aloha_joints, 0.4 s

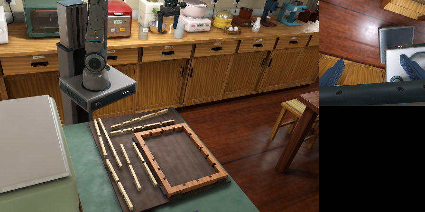R joints -48 -2 6 93 0 89 54, 280 301 1146, 0 0 -100, 0 -100 0, 110. Torso joints 405. Base. Camera 1198 -812 1627, -52 64 -56, 72 68 12
[-0.839, -0.040, 0.097, 1.626, 0.002, 1.556, 0.935, 1.00, 0.405, 0.000, 0.000, 0.000]

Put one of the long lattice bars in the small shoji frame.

[-0.838, -0.041, 0.096, 1.626, 0.004, 1.556, 0.934, 1.00, 0.405, 0.058, -0.006, -0.216]
